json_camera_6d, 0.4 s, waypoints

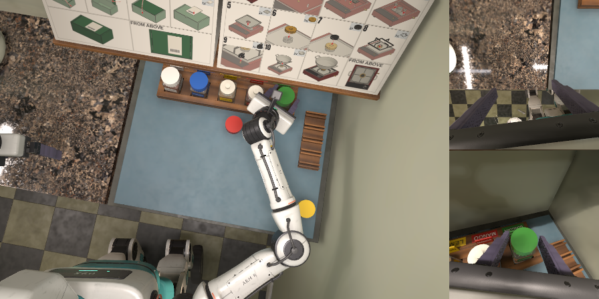R 191 -169 1066, 42 -47 78, 81 58 -8, 69. L -506 12 884, -1 15 99, 100 2 0, 128. Base. Camera 1158, 1 -15 -99
{"right": {"position": [0.191, -0.169, 1.066], "rotation": [0.414, -0.662, -0.624, 0.808, 0.583, -0.084], "gripper": 0.069}, "left": {"position": [-0.506, 0.012, 0.884], "rotation": [0.024, -0.988, 0.150, 1.000, 0.025, 0.002], "gripper": 0.128}, "base": [0.000, 0.000, 0.000]}

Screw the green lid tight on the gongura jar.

{"right": {"position": [0.191, -0.169, 1.066], "rotation": [0.256, -0.747, -0.614, 0.931, 0.362, -0.052], "gripper": 0.069}, "left": {"position": [-0.506, 0.012, 0.884], "rotation": [0.024, -0.989, 0.149, 1.000, 0.025, 0.003], "gripper": 0.128}, "base": [0.000, 0.000, 0.000]}
